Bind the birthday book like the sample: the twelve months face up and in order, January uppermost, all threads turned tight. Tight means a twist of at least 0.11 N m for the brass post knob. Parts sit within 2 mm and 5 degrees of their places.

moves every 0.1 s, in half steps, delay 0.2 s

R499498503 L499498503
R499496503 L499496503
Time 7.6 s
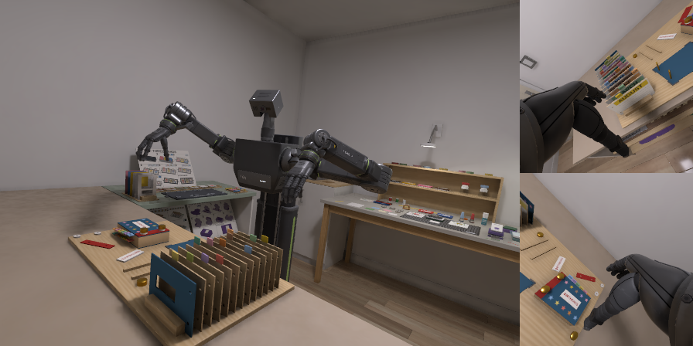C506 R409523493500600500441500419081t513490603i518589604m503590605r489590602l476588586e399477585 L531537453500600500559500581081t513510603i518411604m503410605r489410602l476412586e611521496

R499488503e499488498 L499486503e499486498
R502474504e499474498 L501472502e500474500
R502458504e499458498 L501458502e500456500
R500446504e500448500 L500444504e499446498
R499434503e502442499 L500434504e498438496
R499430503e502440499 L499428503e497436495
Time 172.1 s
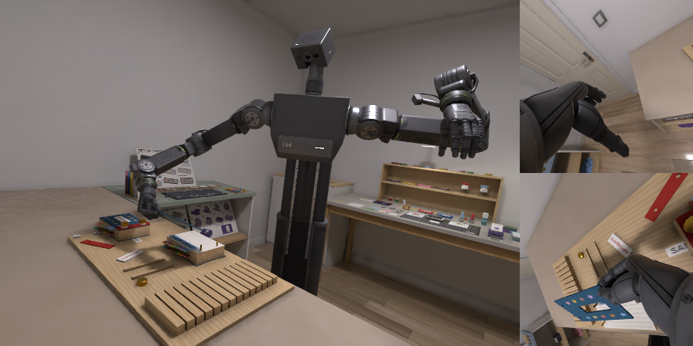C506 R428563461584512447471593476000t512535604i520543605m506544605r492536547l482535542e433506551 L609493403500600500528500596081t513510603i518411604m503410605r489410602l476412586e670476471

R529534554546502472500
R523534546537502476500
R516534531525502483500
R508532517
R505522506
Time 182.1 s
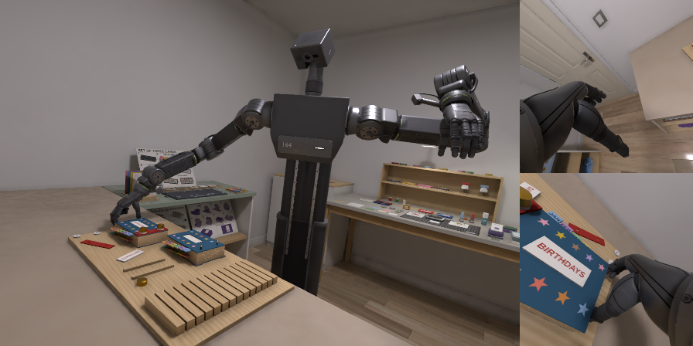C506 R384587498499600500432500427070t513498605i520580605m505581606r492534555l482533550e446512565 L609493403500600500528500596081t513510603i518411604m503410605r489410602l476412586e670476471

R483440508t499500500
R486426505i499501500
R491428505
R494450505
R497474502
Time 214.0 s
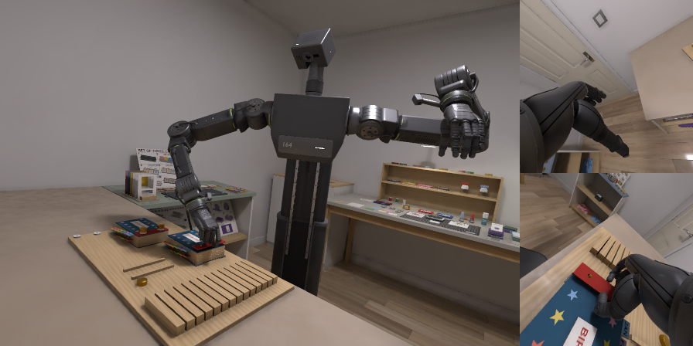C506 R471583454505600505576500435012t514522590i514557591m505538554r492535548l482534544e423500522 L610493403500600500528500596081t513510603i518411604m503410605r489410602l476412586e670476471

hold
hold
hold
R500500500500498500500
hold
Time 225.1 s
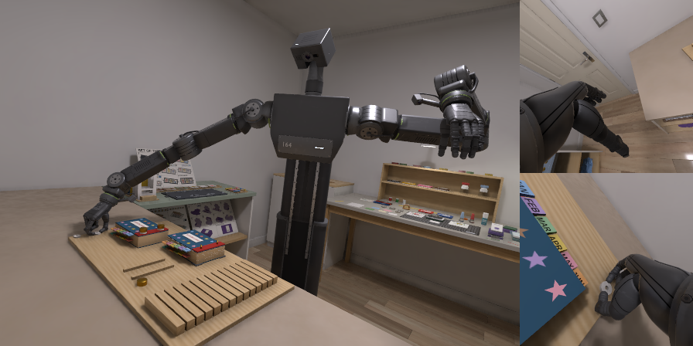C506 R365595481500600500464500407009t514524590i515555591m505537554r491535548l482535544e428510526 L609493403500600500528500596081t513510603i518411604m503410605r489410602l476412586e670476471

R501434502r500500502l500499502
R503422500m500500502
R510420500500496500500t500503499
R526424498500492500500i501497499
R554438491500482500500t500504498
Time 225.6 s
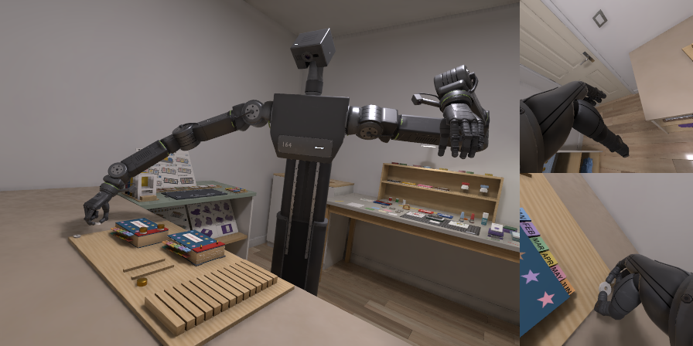C506 R365583481499600500465500406009t515524591i515554591m505537557r491535550l482534546e424498535 L609493403500600500528500596081t513510603i518411604m503410605r489410602l476412586e670476471

R592460484500472500500i501496499m500500499r500500499l501500499e485414527
R609480481499466498500m500500498
R605494482500468497500l500501499
R586498484500472497500i500496498r500501499l500501499
R573500486500476497500m500500499
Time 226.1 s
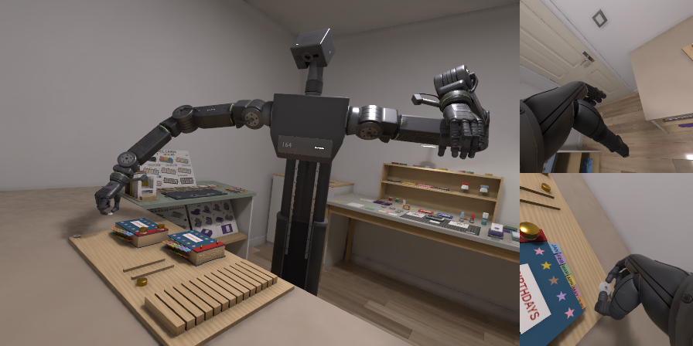C506 R381575478499600500481500402009t514524590i515554592m505537555r491535549l482534545e421480540 L609493403500600500528500596081t513510603i518411604m503410605r489410602l476412586e670476471

R564498491499478498500
R573496489500476500500
R600496486500468500500
R630494478500460500500
R648494476497454500500
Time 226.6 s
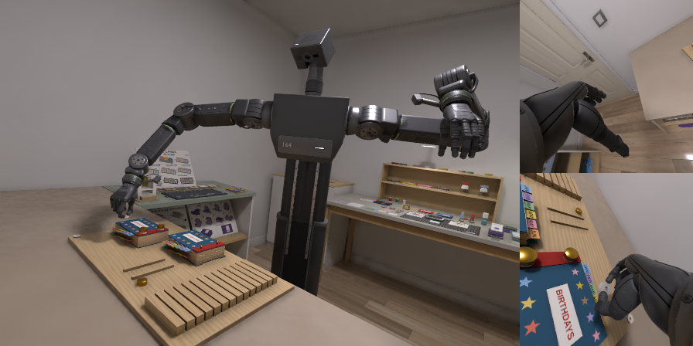C506 R397575475499600501499501400009t514524590i515554591m505537554r491536549l482535544e422480544 L609493403500600500528500596081t513510603i518411604m503410605r489410602l476412586e670476471

R656494473497450500500e506512511
R659496473499450498500e500508497
R652496474500450500500e493502475
R637496477500456500500e493504468
R621496482502462499500e499522486
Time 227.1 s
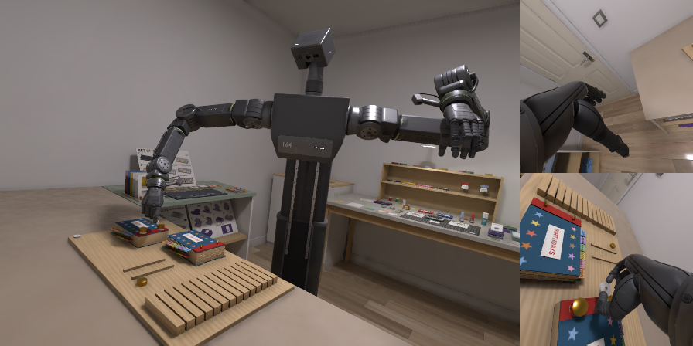C506 R428575469498600500532500405009t514524590i515554591m505537554r491536549l482535544e422481545 L609493403500600500528500596081t513510603i518411604m503410605r489410602l476412586e670476471

R616496483500464497500e512558506
R628498479500460497500
R644500474499454498500
R653498472499452498500
R643500472500454500500
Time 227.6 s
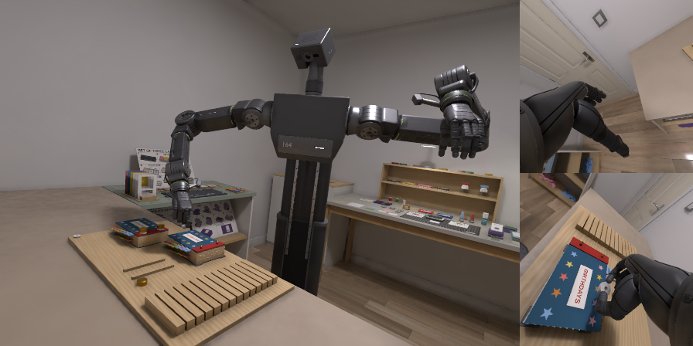C506 R453575465499600500558501418009t514524590i515554591m505537554r491536549l482535544e425493544 L609493403500600500528500596081t513510603i518411604m503410605r489410602l476412586e670476471

R615506479500462500500
R580516486500474500500
R545520493499486498500
R520520500499494498500
hold
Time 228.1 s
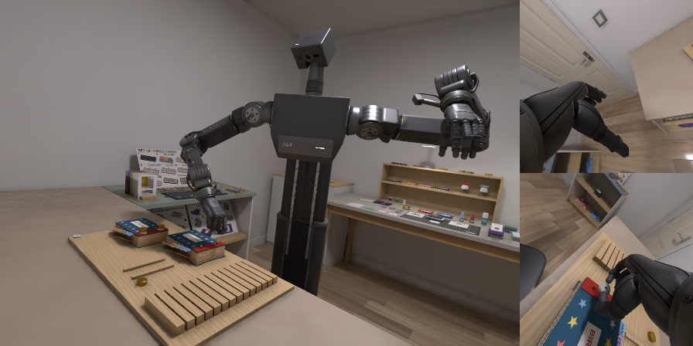C506 R476577460498600500576501435009t514524590i515554591m505537554r491536549l482535544e432511540 L610493403500600500528500596081t513510603i518411604m503410605r489410602l476412586e670476471

R500506503
hold
hold
hold
hold
hold
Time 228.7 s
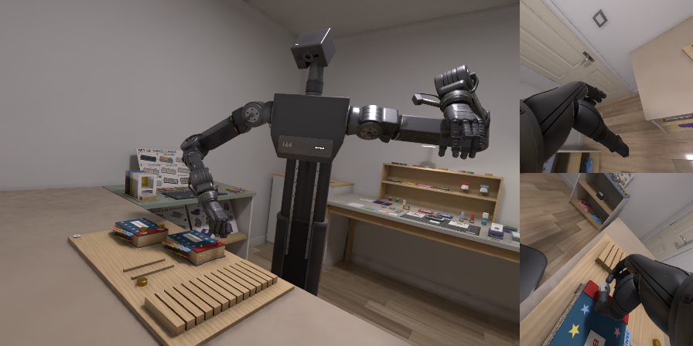C506 R476578460499600499577500436009t514524590i515554591m505537554r491536549l482535544e432513540 L610493403500600500528500596081t513510603i518411604m503410605r489410602l476412586e670476471

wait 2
R500500503498500501500
R500502503495500506500
R500502503493500511500
R502502503491500512500
R502500503491500512500
R501502502
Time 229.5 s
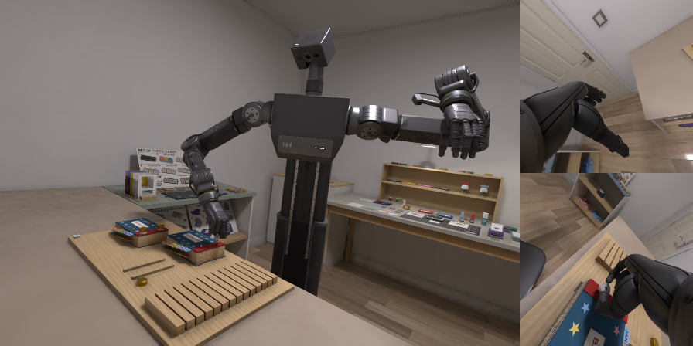C506 R476579460494600496576502436009t514524590i515554591m505537554r491536549l482535544e433513541 L610493403500600500528500596081t513510603i518411604m503410605r489410602l476412586e670476471

R500504503
R500506503
R500506503
R500508503
R500508500
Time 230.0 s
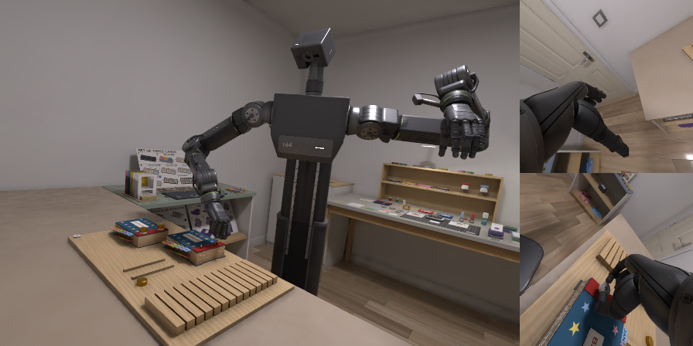C506 R476580460491599494576503435009t514524590i515554591m505537554r491536549l482535544e434514542 L610493403500600500528500596081t513510603i518411604m503410605r489410602l476412586e670476471

R501508502
R501508502
R500508503
R500510503
R500510503
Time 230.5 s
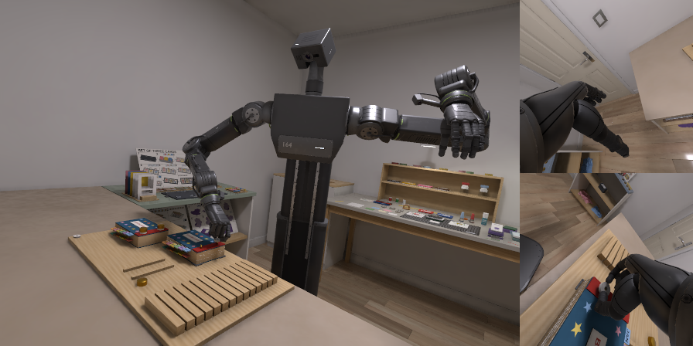C506 R476582460491599494576503435009t514524590i515554591m505537554r491536549l482535544e434515541 L610493403500600500528500596081t513510603i518411604m503410605r489410602l476412586e670476471

R500510503
R500508503
R498508501
R498498501
hold
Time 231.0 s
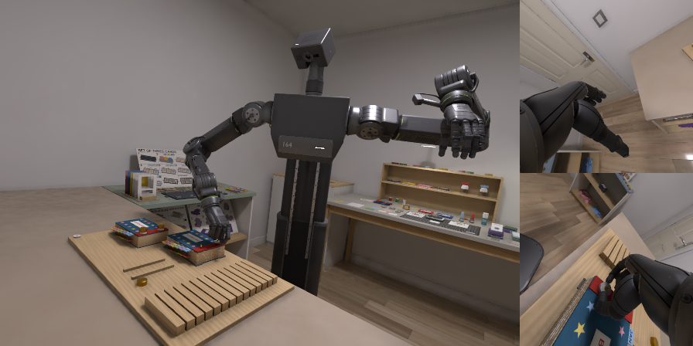C506 R476583460491599494576503436009t514524590i515554591m505537554r491536549l482535544e435515541 L610493403500600500528500596081t513510603i518411604m503410605r489410602l476412586e670476471

hold
hold
hold
hold
hold
R501500502
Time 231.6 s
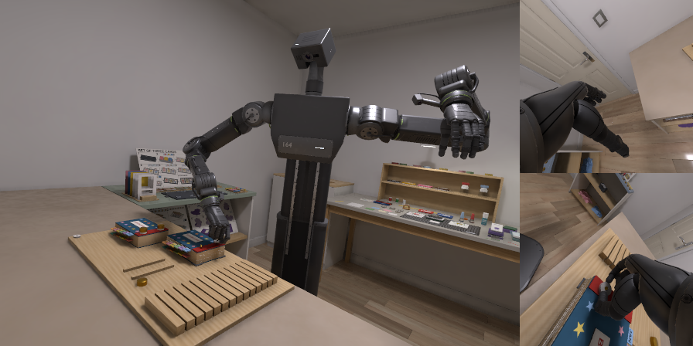C506 R476583460491599494576503436009t514524590i515554591m505537554r491536549l482535544e434515541 L610493403500600500528500596081t513510603i518411604m503410605r489410602l476412586e670476471

hold
R502500503
Rt499504499
R500502503
hold
R498506501
R501506502
R501508502
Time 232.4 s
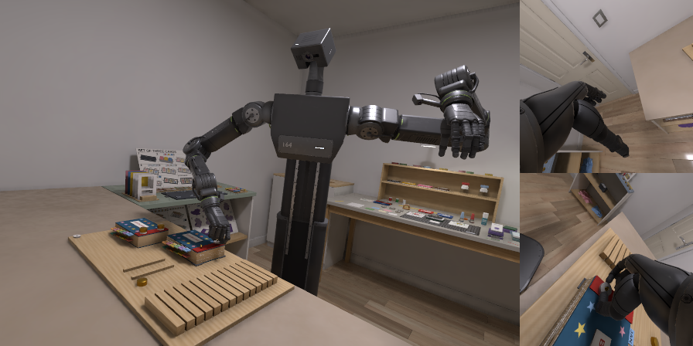C506 R476584460491599494576503435009t513524591i515554591m505537554r491536549l482535544e435515541 L610493403500600500528500596081t513510603i518411604m503410605r489410602l476412586e670476471

R500506503
hold
R500504503
hold
hold
